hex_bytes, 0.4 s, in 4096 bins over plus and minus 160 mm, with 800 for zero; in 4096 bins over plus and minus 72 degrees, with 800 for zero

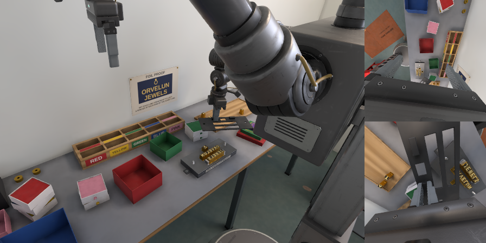R 183 571 903, 0 100 0, 14 0 -99, 11. L -177 177 553, 0 100 0, -49 0 87, 110. Base. Camera 703, 2 55 83, 100 -4 0

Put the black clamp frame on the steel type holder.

4CBBCE80C80D8025D5FFF800800800800800800000800800800
